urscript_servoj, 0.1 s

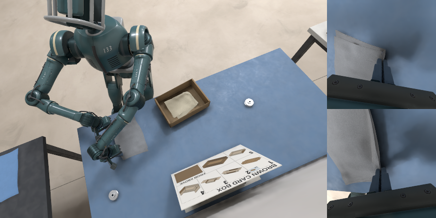R joints 77 24 -95 97 -93 72 45, 410 -14 806, -11 21 -97, 45 -86 -24, 2. L joints 83 -2 -102 39 90 -89 -111, 569 68 808, -11 20 -97, 45 -86 -23, 2. Torso joints 347. Base. Camera 724 438 1776, -41 -12 -90, -5 99 -11
servoj([1.3515, 0.4185, -1.6556, 1.6920, -1.6211, 1.2555, 0.7774]) # right
rq_move(249) # right
servoj([1.4400, -0.0288, -1.7795, 0.6720, 1.5675, -1.5590, -1.9452]) # left
rq_move(250) # left
set_torso([0.347])
set_base([0.000, 0.000, 0.0000])

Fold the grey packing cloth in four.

servoj([1.3475, 0.4294, -1.6576, 1.6902, -1.6236, 1.2524, 0.7655]) # right
rq_move(245) # right
servoj([1.4335, -0.0511, -1.7789, 0.6355, 1.5641, -1.5562, -1.9585]) # left
rq_move(246) # left
